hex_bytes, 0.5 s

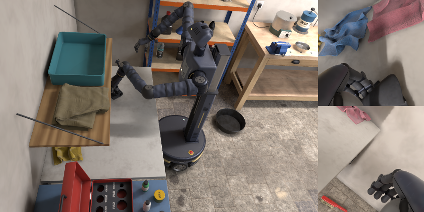R 16 1309 1834, -9 100 -2, -98 -9 -20, 55, tips 15 12 124, 21 82 125, 4 82 125, -13 82 122, -27 84 109. L -164 1354 1385, 10 99 6, 84 -11 53, 23, tips 15 -30 124, 21 -68 126, 4 -67 125, -12 -63 121, -28 -65 109. Base. Camera 2204, 10 73 68, 99 -13 0

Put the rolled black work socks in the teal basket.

8008008008008008006D680080080080080080080080080080080080080080080080087D672ADE80A803C367F78278068008178008007FD8008007F88007FE7F0800800800800
